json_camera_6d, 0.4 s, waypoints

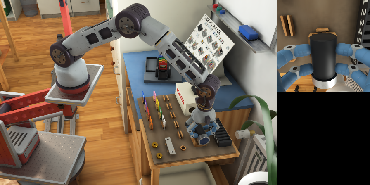R 267 177 1186, 2 79 61, 99 -11 12, 35, tips 18 -26 130, 18 25 130, -18 25 130, -18 -25 130. Base. Camera 924, -1 -79 -61
{"arm": {"position": [0.267, 0.177, 1.186], "rotation": [-0.165, -0.602, 0.781, 0.986, -0.114, 0.120], "gripper": 0.035, "thumb": [0.018, -0.026, 0.130], "index": [0.018, 0.025, 0.130], "middle": [-0.018, 0.025, 0.130], "ring": [-0.018, -0.025, 0.130]}, "base": [0.000, 0.000, 0.000]}

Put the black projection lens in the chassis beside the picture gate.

{"arm": {"position": [0.263, 0.115, 1.159], "rotation": [-0.156, -0.602, 0.783, 0.988, -0.110, 0.113], "gripper": 0.020, "thumb": [0.018, -0.020, 0.128], "index": [0.018, 0.017, 0.126], "middle": [-0.018, 0.016, 0.126], "ring": [-0.018, -0.016, 0.126]}, "base": [0.000, 0.000, 0.000]}
